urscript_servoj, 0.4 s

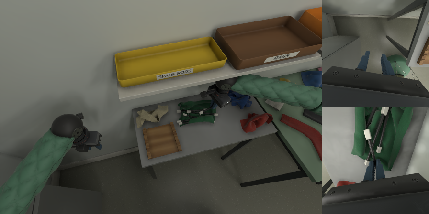R joints 89 40 -86 102 90 -93 -43, 780 -135 56, 0 0 -100, 97 26 0, 6. L joints 90 74 -82 112 93 -97 29, 676 470 103, 0 0 -100, -17 -99 0, 34. Torso joints 453. Base. Camera 417 211 748, 52 -9 -85, -21 -98 -3
servoj([1.5585, 0.6978, -1.5010, 1.7883, 1.5695, -1.6274, -0.7435]) # right
rq_move(240) # right
servoj([1.5763, 1.2847, -1.4290, 1.9625, 1.6198, -1.6959, 0.5086]) # left
rq_move(177) # left
set_torso([0.453])
set_base([0.000, 0.000, 0.0000])

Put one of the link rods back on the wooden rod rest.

servoj([1.5724, 0.6571, -1.5127, 1.7937, 1.5797, -1.6242, -0.6798]) # right
rq_move(246) # right
set_base([0.000, 0.000, -0.0001])
